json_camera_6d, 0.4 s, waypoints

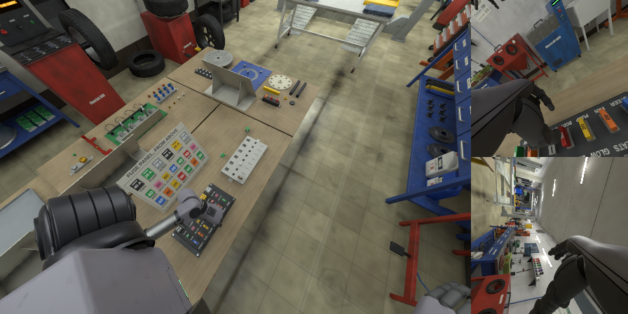R 507 361 363, 95 17 25, 19 -98 -4, 96, tips 15 -12 123, 26 105 124, 5 106 125, -16 106 122, -40 102 103. L -103 317 781, 0 49 87, -91 -35 20, 21, tips 15 -21 124, 23 -71 125, 5 -43 74, -11 -40 66, -27 -38 60. Base. Camera 1763, 0 -49 -87
{"right": {"position": [0.507, 0.361, 0.363], "rotation": [-0.239, -0.088, 0.967, 0.187, -0.981, -0.043], "gripper": 0.096, "thumb": [0.015, -0.012, 0.123], "index": [0.026, 0.105, 0.124], "middle": [0.005, 0.106, 0.125], "ring": [-0.016, 0.106, 0.122], "little": [-0.040, 0.102, 0.103]}, "left": {"position": [-0.103, 0.317, 0.781], "rotation": [-0.404, 0.798, -0.447, -0.915, -0.352, 0.198], "gripper": 0.021, "thumb": [0.015, -0.021, 0.124], "index": [0.023, -0.071, 0.125], "middle": [0.005, -0.043, 0.074], "ring": [-0.011, -0.040, 0.066], "little": [-0.027, -0.038, 0.060]}, "base": [0.000, 0.000, 0.000]}

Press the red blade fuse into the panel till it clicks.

{"right": {"position": [0.507, 0.360, 0.364], "rotation": [-0.239, -0.089, 0.967, 0.187, -0.981, -0.044], "gripper": 0.096, "thumb": [0.015, -0.012, 0.123], "index": [0.026, 0.105, 0.124], "middle": [0.005, 0.106, 0.125], "ring": [-0.016, 0.106, 0.122], "little": [-0.040, 0.102, 0.103]}, "left": {"position": [-0.104, 0.320, 0.786], "rotation": [-0.404, 0.798, -0.448, -0.915, -0.353, 0.197], "gripper": 0.021, "thumb": [0.015, -0.021, 0.124], "index": [0.022, -0.071, 0.125], "middle": [0.005, -0.043, 0.074], "ring": [-0.011, -0.040, 0.066], "little": [-0.027, -0.038, 0.060]}, "base": [0.000, 0.000, 0.000]}
